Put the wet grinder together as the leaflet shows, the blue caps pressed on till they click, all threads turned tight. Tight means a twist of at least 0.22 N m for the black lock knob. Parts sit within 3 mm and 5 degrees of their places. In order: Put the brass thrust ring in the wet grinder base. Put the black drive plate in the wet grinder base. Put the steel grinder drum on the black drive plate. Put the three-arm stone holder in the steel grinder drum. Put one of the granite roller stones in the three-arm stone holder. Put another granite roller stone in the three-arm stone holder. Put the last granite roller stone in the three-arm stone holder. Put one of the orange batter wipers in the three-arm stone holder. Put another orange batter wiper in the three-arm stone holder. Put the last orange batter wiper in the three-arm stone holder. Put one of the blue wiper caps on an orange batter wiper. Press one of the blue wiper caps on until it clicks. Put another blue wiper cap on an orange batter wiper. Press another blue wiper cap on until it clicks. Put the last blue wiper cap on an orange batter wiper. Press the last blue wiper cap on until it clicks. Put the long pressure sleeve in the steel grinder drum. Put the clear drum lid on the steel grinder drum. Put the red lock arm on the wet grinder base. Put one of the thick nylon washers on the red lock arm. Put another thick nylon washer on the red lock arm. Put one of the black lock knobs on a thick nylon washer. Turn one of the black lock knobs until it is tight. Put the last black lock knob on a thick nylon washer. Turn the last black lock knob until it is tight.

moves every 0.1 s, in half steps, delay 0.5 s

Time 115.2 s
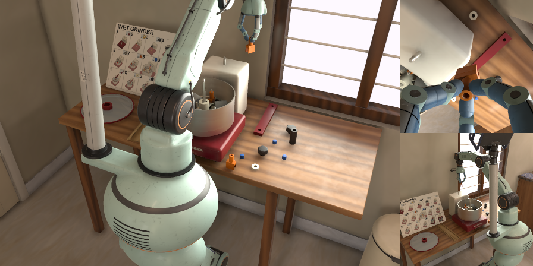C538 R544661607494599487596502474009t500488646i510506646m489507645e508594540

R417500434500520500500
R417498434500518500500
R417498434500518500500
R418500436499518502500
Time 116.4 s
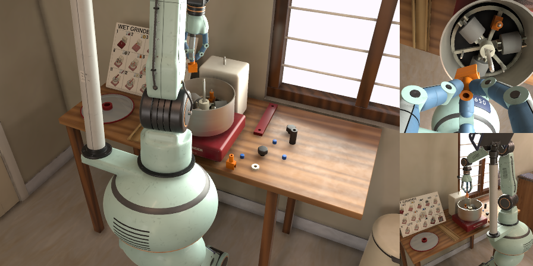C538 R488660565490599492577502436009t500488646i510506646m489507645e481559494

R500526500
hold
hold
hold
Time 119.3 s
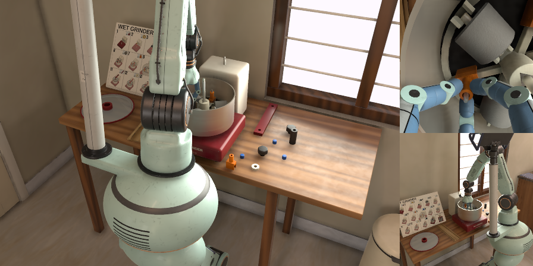C538 R483702561495600500571504430012t500486646i512507646m487508646e483566513

hold
hold
R500466500
R500428500t500499500
R503406497t500499500i501501500m499500500
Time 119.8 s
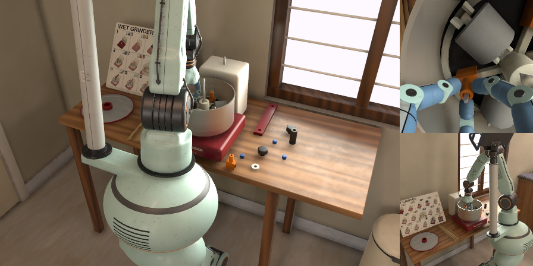C538 R483702561494600500571504430017t500484646i514508646m485509646e483566513

R509400493t500496500i505502500m496502500
R521400487t500496501m495502501
R532404481499500497500t500496501i504502501
R550418468
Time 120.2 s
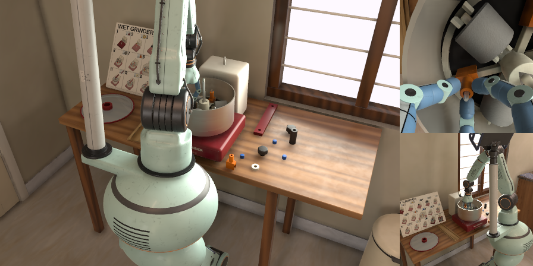C538 R483699561494600500571504430017t500483646i514508646m486509646e482565510

R566436455t500499500
R576456447499500497500
R584470443
R584482441499500497500
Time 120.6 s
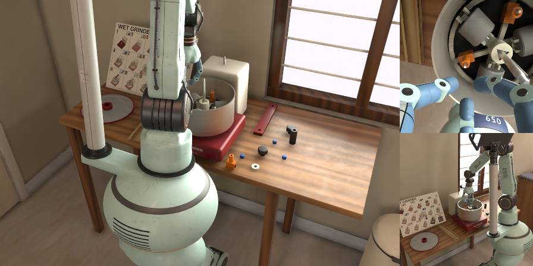C538 R485677560495600501571504430023t500480646i517510646m483510646e480559492

R587490440
R589496439498500495500
R589500441
R589502441
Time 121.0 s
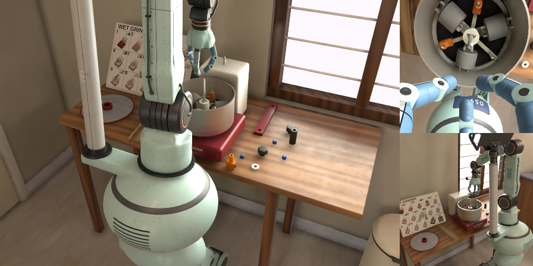C538 R499662550496600501571503430027t500478647i519511647m481511647e477557478

R589502439499500497500
R584504441500500496500
R575510448
R553522465
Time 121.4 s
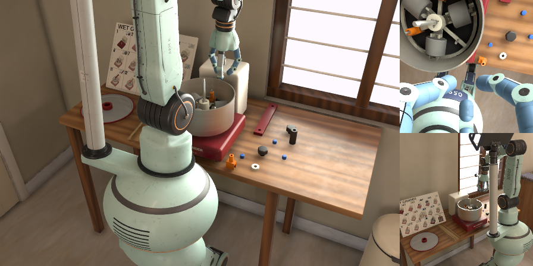C538 R518659537497600501571502429027t500478647i519511647m481511647e472557475

R526534483
R511526494
R503508499499500497500
hold
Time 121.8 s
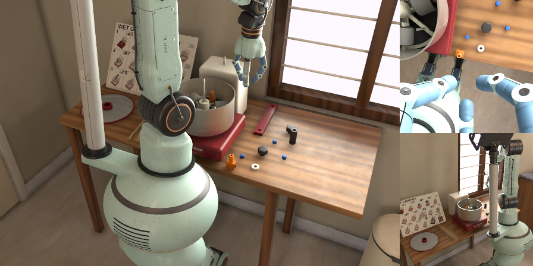C538 R536659524499600501571502429027t500478647i519511647m481511647e472557480

hold
hold
B500503500
B499508500
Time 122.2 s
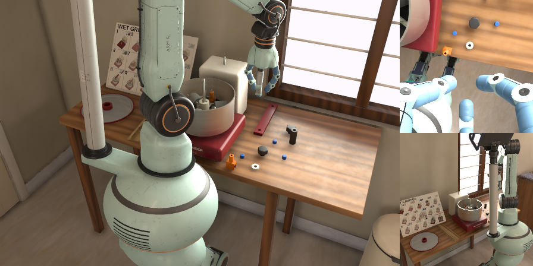C538 R544664519499600501571501429027t500478647i519511647m481511647e477557484

B498513500
B498519500
R498500499 B498523500
B497527500
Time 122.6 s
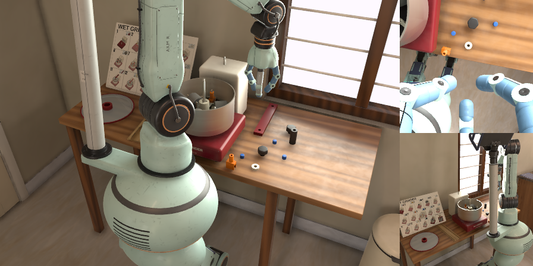C538 R544664519500600500571500429027t500478647i519511647m481511647e477557483

B496530500
B496533500
B497535500
B497536500
